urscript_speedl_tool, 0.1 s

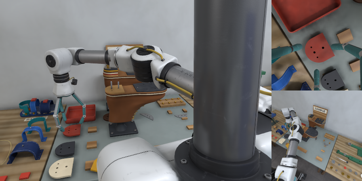R -299 431 667, 0 100 1, 70 0 -71, 82, tips 0 -48 199, 41 24 199, -41 24 199. Base. Camera 485, 0 38 93, 100 0 0

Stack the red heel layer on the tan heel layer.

speedl(in_tool([0.008, 0.003, 0.036, 0.00, 0.00, 0.00]), a=5)
rq_move(134)
set_thumb([0.000, 0.000, 0.000])
set_index([0.000, 0.000, 0.000])
set_middle([0.000, 0.000, 0.000])
set_base([0.000, 0.000, 0.00])
